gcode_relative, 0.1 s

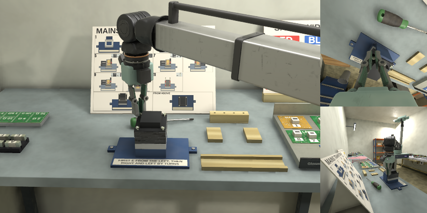R 680 -580 103, 0 0 -100, -83 -56 0, 8. Base. Camera 566 285 505, 6 -91 -41, -100 -6 -2

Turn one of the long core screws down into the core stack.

G91 G1 X-1.2 Y-0.5 Z0.0 A0.0 B0.0 C-8.3 S18.0
